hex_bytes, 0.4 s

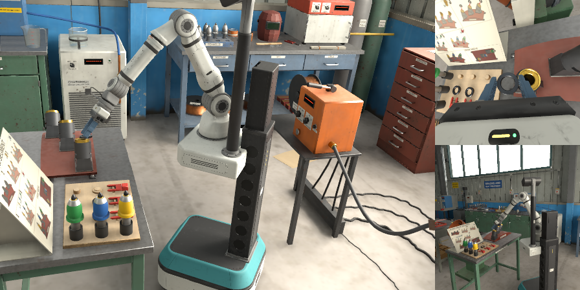R -463 809 1613, -50 75 -43, -40 24 88, 47. Base. Camera 999, 4 45 89, 100 -8 0

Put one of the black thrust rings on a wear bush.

7F1A4F86989A8107C5AE3800800800
